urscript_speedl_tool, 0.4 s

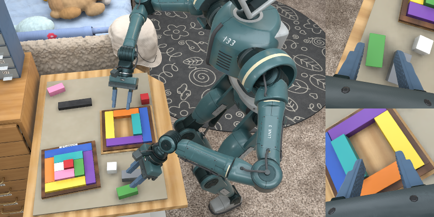R -167 1071 950, -13 75 -65, -98 0 20, 48. L -102 1060 613, -62 77 -17, -26 0 97, 47. Base. Camera 1163, 0 75 66, 100 0 0

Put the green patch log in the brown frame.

speedl(in_tool([-0.064, 0.195, -0.069, -0.47, 0.00, 0.52]), a=5) # right
rq_move(143) # right
speedl(in_tool([0.017, -0.002, 0.013, 0.03, 0.00, -0.04]), a=5) # left
rq_move(146) # left
set_base([0.000, 0.000, 0.000])
